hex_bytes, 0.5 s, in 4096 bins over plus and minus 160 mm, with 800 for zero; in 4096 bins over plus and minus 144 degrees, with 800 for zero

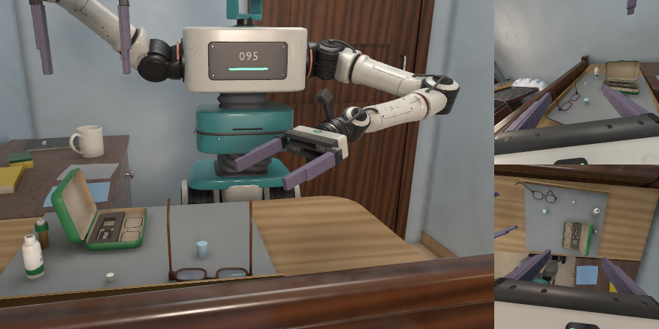R -294 60 799, 0 100 0, -99 0 -13, 128. L 32 247 750, -76 23 -60, -62 1 79, 128. Base. Camera 401, 0 29 96, 100 0 0

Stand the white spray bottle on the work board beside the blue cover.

8008008008008008000007AA8478327F87EF7FB000800800800
